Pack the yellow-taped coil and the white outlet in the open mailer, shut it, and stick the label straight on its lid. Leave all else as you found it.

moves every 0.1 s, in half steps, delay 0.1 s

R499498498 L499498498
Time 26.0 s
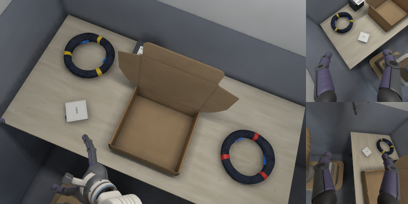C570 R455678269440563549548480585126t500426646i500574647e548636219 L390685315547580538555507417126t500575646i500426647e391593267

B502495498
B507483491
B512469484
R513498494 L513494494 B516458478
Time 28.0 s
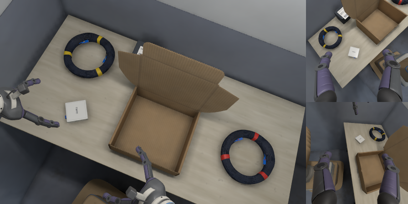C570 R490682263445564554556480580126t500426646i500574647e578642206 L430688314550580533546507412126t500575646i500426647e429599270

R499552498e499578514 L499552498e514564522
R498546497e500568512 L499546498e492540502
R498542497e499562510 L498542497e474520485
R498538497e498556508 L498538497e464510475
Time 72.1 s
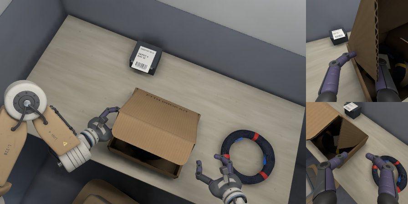C570 R557709276481569570593491534047t500468646i500531647e588651174 L485726320563540566572501431000t500507645i500492645e427655304

R470436504484472486500t500495500i500505500
R458434512484474486500t500495500i500505500
R440442525485476488500t500496500i500505500
R422450537486478490500t500495500i500506500
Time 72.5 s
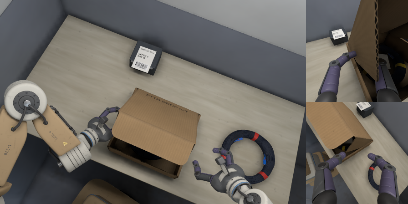C570 R549695278475579556582488555060t500461646i500537647e578637184 L485726320563540566572501431000t500507645i500492645e427655304

R410464544488480488500t500495500i500505500
R408478545489482490500t500495500i500505500e423466578
R410492541494488494500t500495500i500505500
R418504534t500495500i500506500
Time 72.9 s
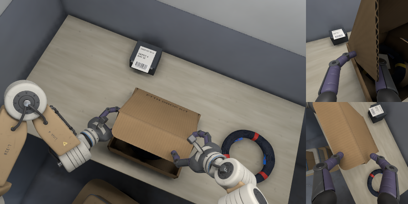C570 R529690288474585545574487566072t500455646i500543647e562629200 L485726320563540566572500431000t500508645i500492645e427655304

R439508523
R457506515
R480500505
hold
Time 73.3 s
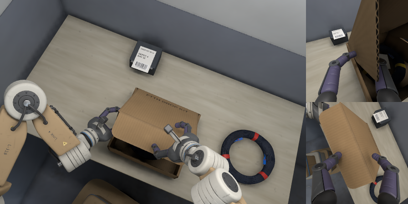C570 R520692292474585546574487566079t500452646i500547647e558629205 L485726320563540566572500431000t500508645i500492645e427655304

hold
R501498497
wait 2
R500498500
hold
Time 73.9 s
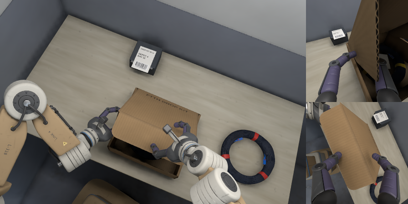C570 R520692292474585546574487566079t500452646i500547647e558630205 L485726320563540566572500431000t500508645i500492645e427655304

R500500500
hold
R499498498
hold
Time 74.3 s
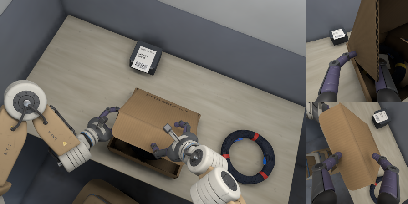C570 R520692292474585546574487566079t500452646i500547647e558630206 L485726320563540566572500431000t500508645i500492645e427655304

R499498498
R499502498
R500506496 Lt500491495i500509497
R500508496
R501510497 Lt500495497i500505498
R501512497 Lt500499500i500501500
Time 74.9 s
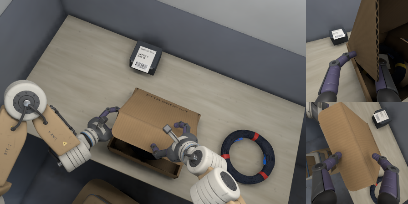C570 R520694292474585546574487566079t500452646i500547647e558631206 L485726320563540566572500431000t500508645i500492645e427655304

R501516497501502502500 Lt500502500i500498500
R502518499 Lt500503500i500497500
R501518502500500500500 Lt500501500i500499500
R501518502 Lt500502500i500497500
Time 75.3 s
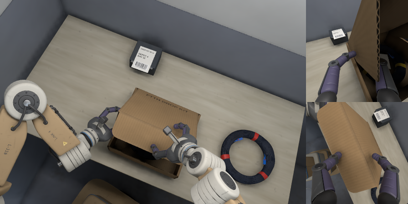C570 R521698292473584546574487566079t500452646i500547647e560633207 L485727320563541566572501431004t500511645i500490645e427655304

R501518502 Lt500507501i500493501
R502516503t500499500 Lt500508501i500493501
R503514505 L495504484497500502500i500494501
R503514505t500499499 L488520470490500504500t500503500e540494480
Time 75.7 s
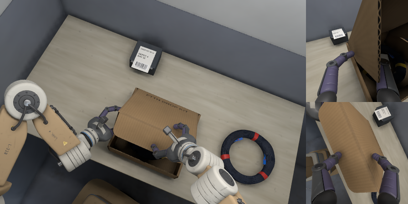C570 R521702293473585546574488566079t500452646i500547647e560635208 L485727320563541566572500431017t500517646i500484646e428655304

R502512503 L485530460487500506500e558490469
R502508503 L485528460487500506500e546488472
R502506503 L476522473489500505500e517488485
R499506503 L453514496493500504500e445502529
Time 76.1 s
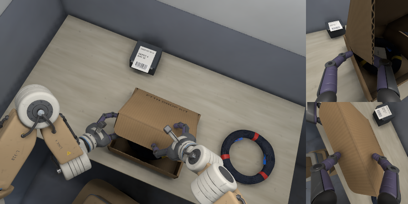C570 R522704295473585546574488566081t500450645i500547647e560636210 L482733313562549561572496430021t500519646i500482646e437652298

R498506501t500502501 L447510502496500500500t500501500i500498500e354548576
R496508498502500496500 L460506499494502499500e288614591
R494510494504500495500 L469496507500500500500e283646552
R495508491504502495500t500502501 L470488516e317634507
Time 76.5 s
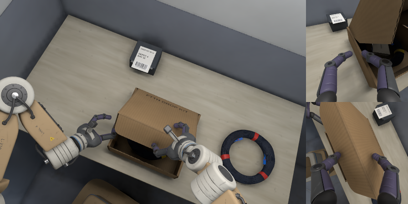C570 R522706295474585547574486566080t500451646i500547647e561636210 L474736315561552559572494431023t500520646i500480646e400671312

R498510489505502497500 L475486513e358604479
R498512489505502497500 L479488508e390578469
R499510491504500495500 L480486510e413554466
R497514488506500494500 L481488512501500497500e433534468
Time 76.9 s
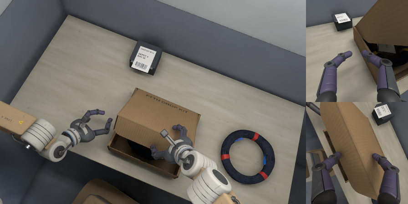C570 R521708293477584550574482565080t500451646i500548647e561637209 L468735319560552560572495431024t500520646i500480646e375688307

R493530481511502491500 L490488522492494491500e454508479
R489550471515504486500t500502500 L499486533482488485500e473494491
R489560471517506482500 L507486542475486482500e489486497
R490564473519506481500t500499500i500502500 L512486549471486480500
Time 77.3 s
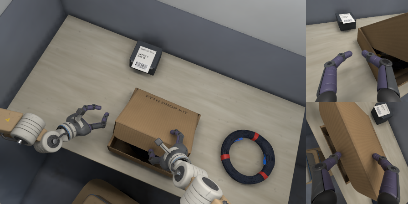C570 R519716289484581557573471561080t500451646i500548647e562638210 L466733326561553559576484437024t500520646i500480646e369688304

R491564475517506482500i500503500 L514486550472486482500
R493564476518506484500 L515486552474486481500
R493560481518506484500 L515488552474486481500
R492552479517506485500t500500499e451526549 L515488552474484481500
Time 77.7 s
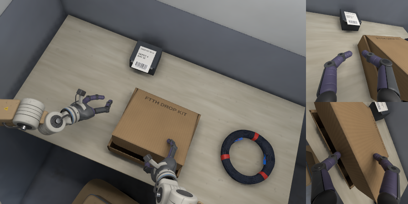C570 R518730285497574567571455553085t500449646i500551647e556643219 L469732337562556554578461451024t500520646i500480646e369686305

R488528470511504491500e454508533 L514490550472484482500
R484508458i500499500 L515492552472486482500
R484508456t500499500 L515494552475486482500
R486518462t500504501i500490501 L516496553475484482500
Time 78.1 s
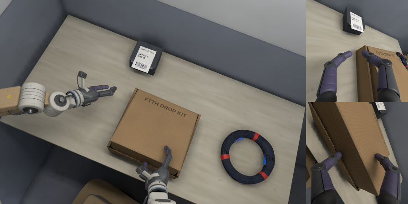C570 R515735279502569572570447548088t500450645i500555646e548643224 L473731349564558549576442469024t500520646i500480646e373686306

R489534471t500506501i500487501 L517500558472484482500
R494544483 L516502561474486481500
R495542489 L518504564474486481500
R498534492t500494500i500501500 L517506562475484482500
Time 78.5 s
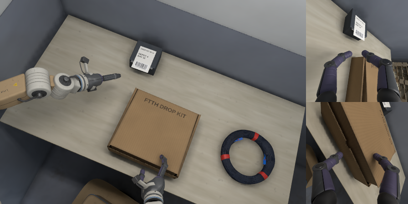C570 R513743274502570572570447549076t500456646i500548647e544650229 L476731362567559545569428491024t500520646i500480646e379688309

R499528494 L516508561475484482500
R500524496i500503499e512536509 L516510561475484482500
R500514496i500502499 L518510559475486482500
L516508556476486484500
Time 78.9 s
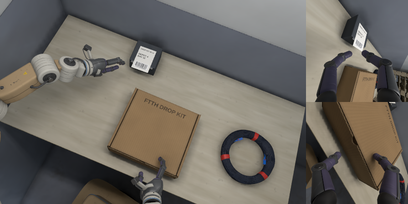C570 R513750274502570572570447549084t500450646i500551646e544656231 L480734376570559540559420513024t500520646i500480646e391689311

L510504543483488487500
L507502526490492492500
L502500511496496498500
Ri500498501
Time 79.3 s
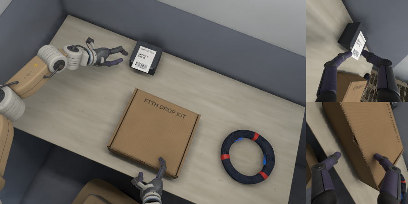C570 R513750274502570572570447549086t500450646i500552646e544656231 L483736384573557538551418526024t500520646i500480646e399689312

hold
hold
R498478497 L513508483
R499456494i500497501 L529520468
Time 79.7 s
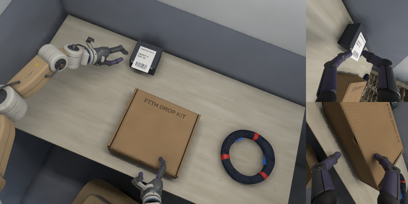C570 R513748274502570572570447549084t500450646i500551647e544655230 L484737384572558538551418527024t500520646i500480646e400690312

R501432494i500499500 L539528457
R508420498 L542532453
R523424507493504507500t500503500i500495500 L545536451
R538438519485506514500t500504500i500496500 L545534458499498498500
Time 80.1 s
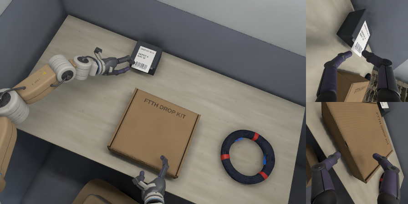C570 R515734274502571570571450549082t500450646i500549647e550642222 L492744375572558538551418527024t500520646i500480646e401696311

R555456532482508520500t500504500i500496500 L539522488
R565468537480508522500i500496500e584510439 L528510515
R565474537480508522500t500502500i500496500e562514452 L520502528
R559478534484506519500t500507500i500495500e541514468 L512498528
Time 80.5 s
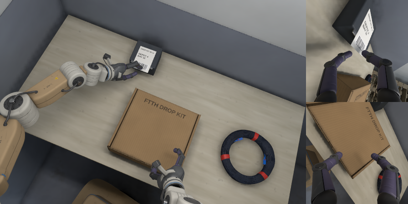C570 R527726282494580560580468550073t500454646i500543647e567642209 L499748377572558538550418528024t500520646i500480646e410697310

R544484525488506515500t500503500i500495500 L505496516
R527490514492504510500t500504500
R512494504496502505500i500496500
Rt500506499i500491499
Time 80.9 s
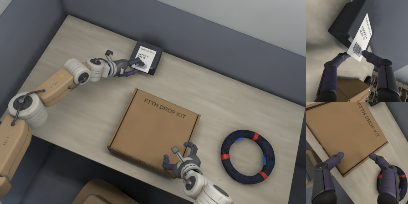C570 R534724286489583554584478550063t500459646i500539647e570644206 L500748379572557538550418528024t500520646i500480646e414696309

Rt500502500i500497500
Ri500502500 Lt500495500i500504500
hold
Lt500495500i500504500
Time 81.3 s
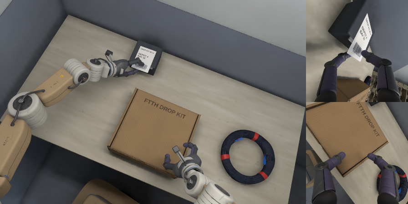C570 R534725286489583554584478550059t500461646i500537647e570644206 L500748379572557538550418528018t500517646i500482646e414696309

Lt500495500i500504500
Lt500495500i500504500
Lt500495500i500504500
Lt500495500i500504500
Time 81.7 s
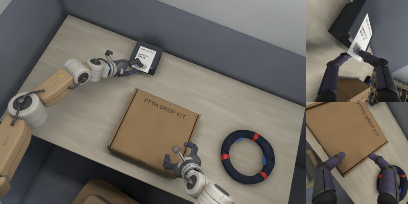C570 R534725286489583554584478550060t500461646i500538647e570644206 L500748379572557538550418528007t500511646i500487646e414696309

Lt500495500i500504500
Lt500495500i500504500
Lt500501500i500505500
Lt500498499i500501499
Lt500495497i500506497
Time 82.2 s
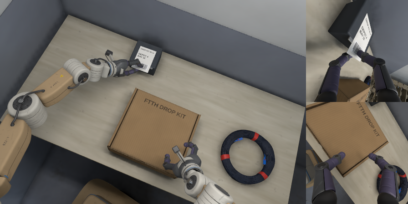C570 R534725286489583554584478550060t500461646i500538647e570644206 L500748379572557539550418528001t500508646i500490647e414696309

Lt500491496i500510495
Lt500490496i500512495
hold
hold
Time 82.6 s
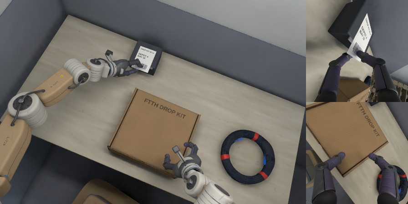C570 R534725286489583554584478550060t500461646i500538647e570644206 L500748379572557539550418528000t500506646i500491646e414696309

hold
R502496503498500501500i500499500 L497484495
R504498510t500504499i500494499 L497470495
R504498514497502502500t500505500i500495500 L499460494
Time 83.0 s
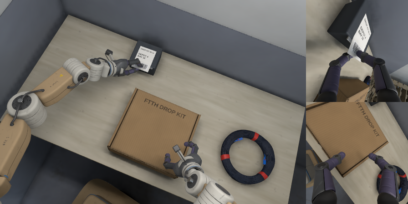C570 R535725287489584554584479550058t500462646i500537647e570644206 L500746379572557539550418528000t500506646i500492646e413695310

R505498516498502504500t500505500i500495500 L499454491
R505498520498502504500t500505500i500495500 L504448476499500498500
R509498525498502504500t500505500i500495500 L513448457493500497500
R510498527496502505500t500505500i500495500 L520454434487500494500
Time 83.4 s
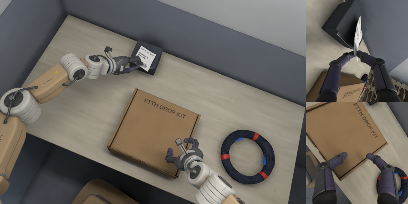C570 R536725291488585552585482549046t500468646i500531646e569645208 L501737376572557538550418529000t500505646i500493646e410692311

R512498530496502505500t500505500i500495500 L527458415483500492500
R511498533496502505500t500505500i500495500 L529462407483500492500
R509500534494502506500t500505500i500495500 L527466403483500492500
R511500533494502506500t500505500i500495500 L525468400480500491500
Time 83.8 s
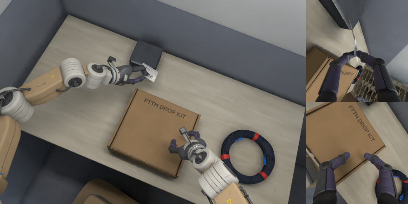C570 R538725299485586548587489548033t500475646i500524646e566648214 L507728356576557531544420540000t500505646i500493646e403692311

R511498533496502505500t500505500i500496500 L523470401480502491500
R511498533496504505500t500505500i500496500 L522474399483502492500
R511498533496504505500t500505500i500496500 L521480398483500492500
R509500530496502505500t500505500i500496500 L519482397480500491500
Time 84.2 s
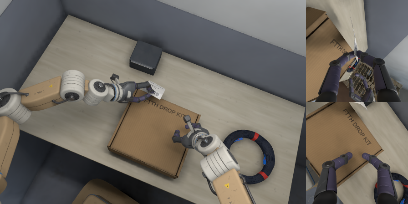C570 R541725307482588545588494547021t500482646i500520646e561651220 L512723335579556524539423550000t500505646i500493646e402694311

R510500527496502505500t500505500i500496500 L518484395481500493500
R509498523498502504500t500505500i500496500 L515486402484500493500
R507498519498502504500t500505500i500496500 L513488410486502492500
R505498516t500505500i500496500 L510492428487502494500e509506499
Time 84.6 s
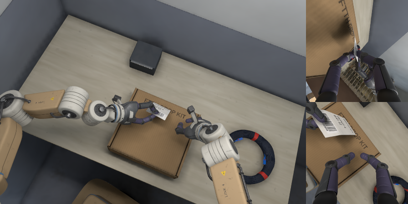C570 R543726313479588542589499546010t500488646i500515646e555654225 L515721314583554518534427559000t500505646i500493646e404697310

R505498511498502501500t500505500i500495500 L506494452491500496500
R504498507t500505500i500495500 L504496476
R502498503t500504500i500495500 L501496490
R500498500501500502500i500495500
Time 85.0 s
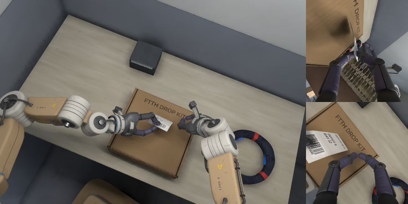C570 R543726315479589542589500546000t500494646i500510646e552656227 L516720308583553516533429562000t500505646i500493646e406697310

Ri500495500
R500496496500500500500t500502499i500498499
Rt500505498i500494497
R500498496
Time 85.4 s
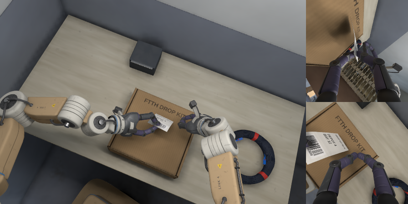C570 R543726316479588542589500546000t500495646i500508647e551657228 L515720308583553516533429562000t500505646i500493646e406696310

hold
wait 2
R500498493
Rt500503498i500495498
hold
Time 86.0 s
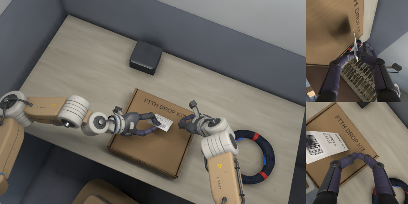C570 R544726315479588542589500546000t500495646i500508647e552657228 L515720308583553516533429562000t500505646i500493646e406696310

hold
R483504499t500503499i500496498 L500502496503496505500
R466510502 L500506493505492511500
R459512502 L498512489505490511500
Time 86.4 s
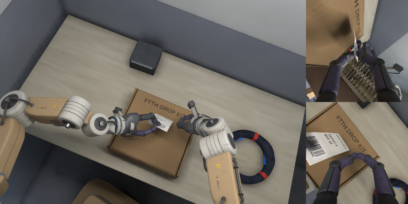C570 R540727316479588542589500546000t500495646i500508646e550657228 L515721308581556519534429562000t500505646i500493646e408695310

R457514503 L494520487505492509500
R457516503 L492528484503496505500
R459516502 L493536481
R459518502 L493540481
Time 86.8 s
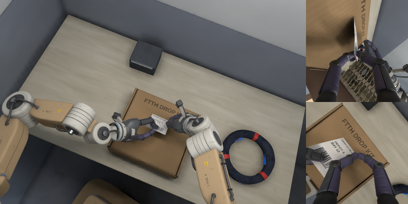C570 R531731318479588541589500546000t500495646i500508646e547659231 L514728305578559523535430562000t500505646i500493646e410697310

R460522504t500502498 L493540481
R464524503 L493534481
R472524501 L495528484
R483524499 L496514490
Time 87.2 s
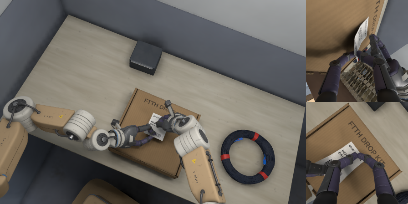C570 R524737319479589541589500546000t500494645i500508646e543662233 L513736302578559523535430562000t500505646i500493646e408704308

R492526498
R498524497
R500522496
Rt500504499i500494498
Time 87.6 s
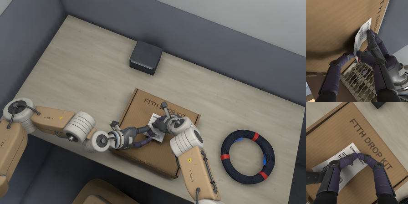C570 R522741319479588542589500546000t500494645i500507646e542665234 L512736302578558523535430562000t500505646i500493646e407704308

Rt500508497i500490496 L501498497
R500510496t500509497i500488495
hold
Lt500495497i500507496
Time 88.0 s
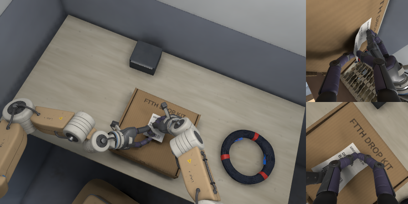C570 R522741319478588542589500546000t500495645i500507646e542666234 L512737301578558523535430562000t500505646i500493646e407704308

Rt500509497i500487495 Lt500498499i500503499
Lt500501500i500499500
Lt500503500i500497500
Lt500505500i500495500
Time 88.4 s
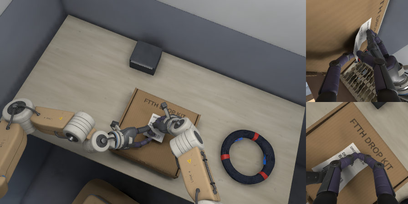C570 R522741319478588542589500546000t500496645i500507646e542666234 L512737301578558523535430562000t500507646i500491646e407704308

Lt500511500i500490500
Lt500509500i500489500
Li500490500
hold
